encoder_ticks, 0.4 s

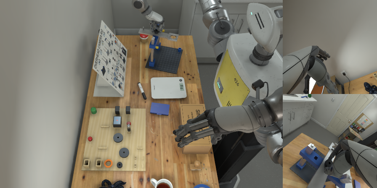R joints 78 107 -118 83 -65 92 -3, 284 -658 239, 1 0 -100, -95 32 0, 15, tips 15 29 134, 16 73 135, 7 48 67, -11 47 60. L joints 63 108 3 132 -86 86 -123, 384 287 659, 49 3 -87, -87 -1 -49, 104, tips 9 10 133, 25 -112 135, 6 -113 135, -11 -113 131. Torso joints 922. Base. Camera 571 541 1229, -9 -58 -81, -99 16 0
2937,3268,711,2988,1307,3098,2013,15,15,29,134,16,73,135,7,48,67,-11,47,60,2770,3273,2079,3555,1065,3025,654,104,9,10,133,25,-112,135,6,-113,135,-11,-113,131,922,0,0,2048

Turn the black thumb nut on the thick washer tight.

2938,3268,713,2990,1301,3101,2007,21,14,25,134,16,76,135,7,46,78,-11,45,69,2770,3273,2080,3554,1065,3025,654,104,9,10,133,25,-112,135,6,-113,135,-11,-113,131,922,0,0,2048
